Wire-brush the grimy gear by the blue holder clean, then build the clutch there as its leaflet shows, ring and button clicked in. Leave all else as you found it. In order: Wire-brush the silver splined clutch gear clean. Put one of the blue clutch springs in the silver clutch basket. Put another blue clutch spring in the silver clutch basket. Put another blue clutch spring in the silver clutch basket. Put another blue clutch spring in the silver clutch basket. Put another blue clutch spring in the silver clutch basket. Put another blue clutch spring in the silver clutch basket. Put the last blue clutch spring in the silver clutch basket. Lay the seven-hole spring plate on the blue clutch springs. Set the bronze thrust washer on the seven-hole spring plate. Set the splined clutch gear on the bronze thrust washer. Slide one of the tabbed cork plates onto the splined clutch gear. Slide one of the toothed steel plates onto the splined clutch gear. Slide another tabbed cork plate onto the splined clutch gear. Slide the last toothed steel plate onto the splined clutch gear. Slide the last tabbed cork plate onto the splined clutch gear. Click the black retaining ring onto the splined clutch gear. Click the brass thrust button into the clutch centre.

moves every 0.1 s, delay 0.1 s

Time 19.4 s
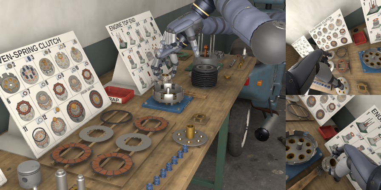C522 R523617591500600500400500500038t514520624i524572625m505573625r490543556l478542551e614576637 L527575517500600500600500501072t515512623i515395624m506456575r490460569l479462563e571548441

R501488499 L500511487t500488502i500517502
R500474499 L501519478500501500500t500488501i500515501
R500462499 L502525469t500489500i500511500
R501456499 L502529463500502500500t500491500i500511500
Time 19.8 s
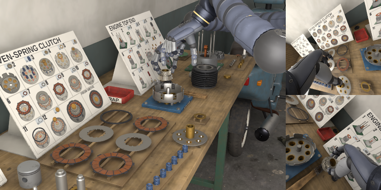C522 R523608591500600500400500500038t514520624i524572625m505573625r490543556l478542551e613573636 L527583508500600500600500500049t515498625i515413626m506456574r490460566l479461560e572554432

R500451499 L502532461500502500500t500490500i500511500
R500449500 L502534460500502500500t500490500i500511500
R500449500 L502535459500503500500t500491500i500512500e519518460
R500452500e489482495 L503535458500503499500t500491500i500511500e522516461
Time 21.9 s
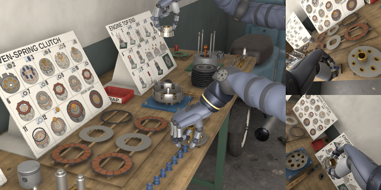C522 R523568591500600500400500500038t514520624i524572625m505573625r490543556l478542551e603560632 L529626466500600500600500491011t515472624i515436625m506456575r490460566l478461560e596575394

hold
hold
Lt500495500i500503500
hold
Li500504500
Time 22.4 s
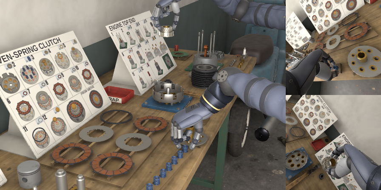C522 R523568591500600500400500500038t514520624i524572625m505573625r490543556l478542551e603560632 L529626466500600500600500491007t515468624i516438625m506456575r490460566l478461560e596575394

Lt499496500i500504500
Lt499496500i500504500
Lt500498499i500502499m500500499
Lt501494498i501506498m500500498r500500498l501499498
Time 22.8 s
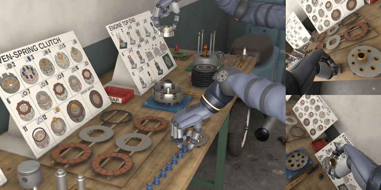C522 R523568591500600500400500500038t514520624i524572625m505573625r490543556l478542551e603560632 L529626466500600500600500491004t515467625i515439626m506456575r490460566l478461560e596575394

Lt502490496i502510496m500500497r500500497
L500495500t502489497m500500497l501499497
L500486501500502500500t501489497i501510497m500500497r500500497
L499481503500507500500m500500497r500500497l500500498
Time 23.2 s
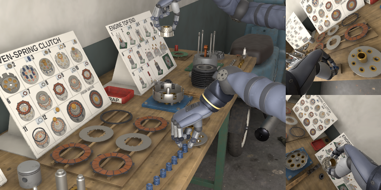C522 R523568591500600500400500500038t514520624i524572625m505573625r490543556l478542551e603560632 L529623466500600500600500490003t516466624i516441625m506456571r490460563l479460557e596574394

L498481506500512500500m500500497r500500497l500500498
L497483510500515500500i502510497m500500497r500500497l500500498e497490501
L496485513500517500500e495490503
L495486514501519500500m500500497r500499497l500499498e496492502
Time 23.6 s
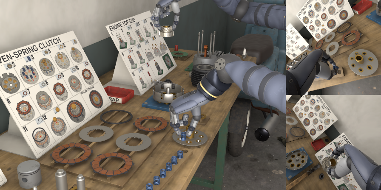C522 R523568591500600500400500500038t514520624i524572625m505573625r490543556l478542551e604560632 L528616470500600500595500469003t515466624i516440625m506456568r490460560l479460554e594570394

L495487513501519500500
L495487514500518500500m500500497r500499498l500499498
L495487515500519500500
L496487515500518500500m500499497r499499498l500499498
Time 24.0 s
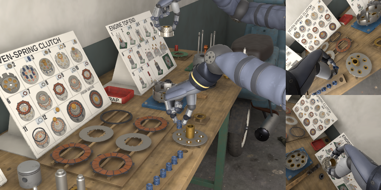C522 R523568591500600500400500500038t514520624i524572625m505573625r490543556l478542551e603560632 L525610477500600500582500442003t515465624i516440625m507456565r490459557l478459552e591568397

L495487515501516500500
L496488513501514500500
L496489511500510500500
L497491508500506500500
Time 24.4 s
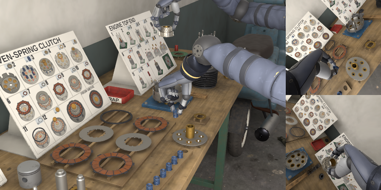C522 R523568591500600500400500500038t514520624i524572625m505573625r490543556l478542551e603560632 L523605483500600500568500427003t515465624i516440625m507455562r490458556l478458551e587567402

hold
hold
L501500499
hold
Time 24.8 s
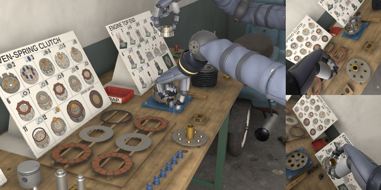C522 R523568591500600500400500500038t514520624i524572625m505573625r490543556l478542551e603560632 L523604484500600500566500425003t515465624i516440625m507455562r490458556l478458551e587566403

hold
Lt502490497r500499500 B500500499
B502500491
B505500476
R500499502 L500500502 B507500459
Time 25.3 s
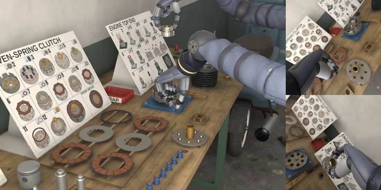C522 R525568595500600500400500503038t514520624i524572625m505573625r490543556l478542551e606560634 L521603488500600501564500423003t516466624i516440625m507455562r490457556l478458551e582566405

B509499446
R502500503 L500500503 B511499438
R502499501 B512499435
B512499436
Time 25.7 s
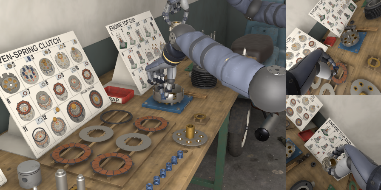C522 R539568622500600500402500522038t514520624i524572625m505573625r490543556l478542551e626560644 L515604517501600500549500413003t516466624i516440625m507455562r490457556l478458551e560566424

B511499442
Rt502528492m501486495 B509500453
L501499499 B506500467
R500498498 B503500482
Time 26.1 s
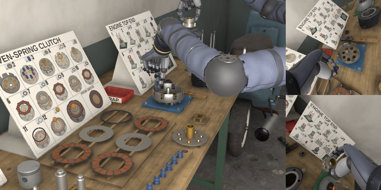C522 R553568640500600500407500536039t514519624i524572625m506573625r490543556l478542551e643560649 L514604540501600500535500406003t516466624i516440625m507455562r490457556l478458551e544566441

L500499497
R499498497
L500500498
hold
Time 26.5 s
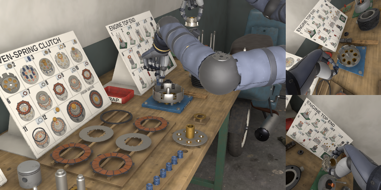C522 R553568640500600500407500537039t514519624i524572625m506573625r490543556l478542551e644560649 L514604541501600500534500406003t516466624i516440625m507455562r490457556l478458551e544566442

hold
hold
hold
L500500500
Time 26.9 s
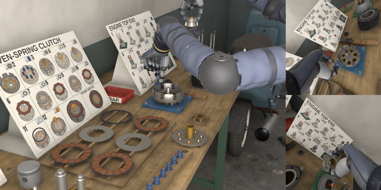C522 R554568641500600500407500537039t514519624i524572625m506573625r490543556l478542551e643560649 L514604541501600500534500406003t516466624i516440625m507455562r490457556l478458551e544567442

L501501505500503500500
L501502511500507500500
L501503514500510500500
L501503514500512500500
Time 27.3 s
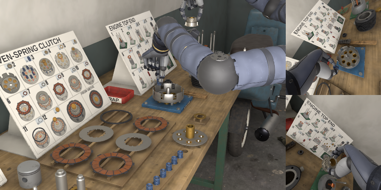C522 R554568641500600500407500537039t514519624i524572625m506573625r490543556l478542551e643560649 L514605545501600500525500403003t516466624i516440625m507455562r490457556l478458551e543567446

L502502515500514500500
L502501516501516500500
L501501516501517501500
Rt504528492 L501502515500517501500
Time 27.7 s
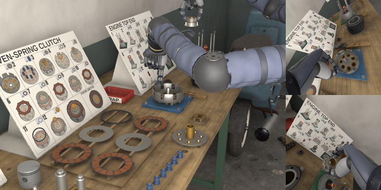C522 R554568641500600500407500537039t514519624i524572625m506573625r490543556l478542551e644560649 L515606552500600500501500400003t516466624i516440625m507455562r490457556l478458551e542569455

L502502515500517500500
L502503514500517500500
L501505514500516500500
L501506513500516500500
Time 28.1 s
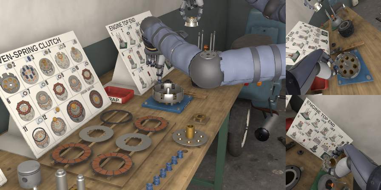C522 R554568641500600500407500537039t515519624i524572625m506573625r490543556l478542551e644560649 L516607559500600500476500403003t516466624i516440625m507455562r490457556l478458551e541571466

L501509511500515501500
L501512508500512501500
L501515504500507500500t503490497e501503511
L500517501
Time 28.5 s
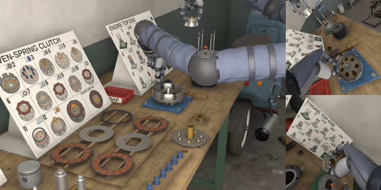C522 R554568641500600500407500537039t515519624i524572625m506573625r490543556l478542551e643560649 L516613563500600500458500409003t516466624i516440625m507455562r490457556l478458551e542573474

L499511499
hold
hold
Lt500490497
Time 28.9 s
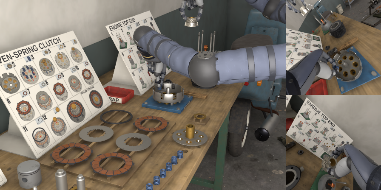C522 R553568641500600500407500537039t515519624i524572625m506573625r490543556l478542551e643560649 L516616562500600500458500409003t518466624i516440625m507455562r490457556l478458551e542574475

hold
hold
L500505500
L500510500
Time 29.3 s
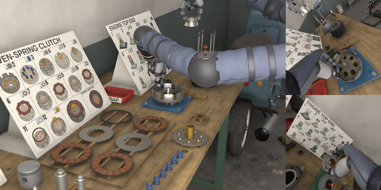C522 R554568641500600500407500537039t515519624i524572625m506573625r490543556l478542551e643560649 L516616562500600500459500409003t518466624i516440625m507455562r490457556l478458551e542574475

L500512500
L500511500
L500510499
L500508499
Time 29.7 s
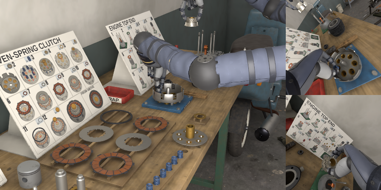C522 R553568641500600500407500537039t515519624i524572625m506573625r490543556l478542551e643560649 L516622563500600500459500409003t518466624i516440625m507455562r490457556l478458551e543577475

L500505500
Lt499490497
hold
hold
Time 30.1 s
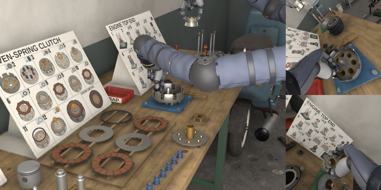C522 R554568641500600500407500537039t515519624i524572625m506573625r490543556l478542551e643560649 L515623563500600500459500409003t517466624i516440625m507455562r490457556l478458551e543578475

Lt500495499i500505499
Lt501500500i500501500
Lt501502500i500499500
Lt501503500i500498500
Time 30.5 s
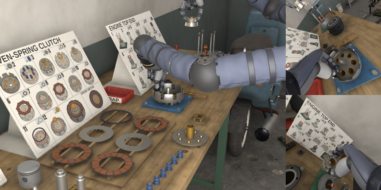C522 R554568641500600500407500537039t515519624i524572625m506573625r490543556l478542551e643560649 L516623563500600500459500409005t517467624i516439626m507455562r490457556l478458551e543578475

Lt500503500i500497500
Rt502528492
Lt499502500i500498500m500501504r500500503l500501503
Li499499500r500501504
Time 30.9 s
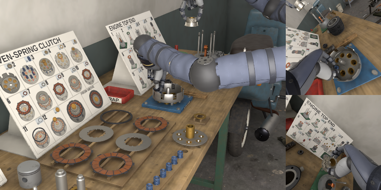C522 R554568641500600500407500537039t515519624i524572625m506573625r490543556l478542551e643560649 L515623563500600500459500409010t517470624i516436626m507455563r490457557l478458551e543578475

Lt498501500i499499500m500501508r500503505l501502506
Lm500500505r500502505l500501503
L500494499t499501500m500500504r500500504l500500503
L500483499m500500502r500499503l500500502
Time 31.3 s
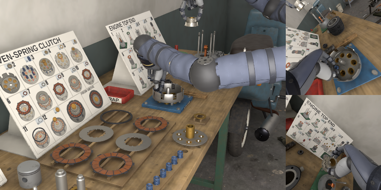C522 R553568641500600500407500537039t515519624i524572625m506573625r490543556l478542551e643560649 L515622563500600500459500409010t515471624i515435626m507456570r490460563l478460556e543577475

L501475496500498500500m500500502r500500502
L502474490500495500500m500500502r500500502
L502480481500490500500m500500502l501500501e496490472
L502488473500485500500r500500501
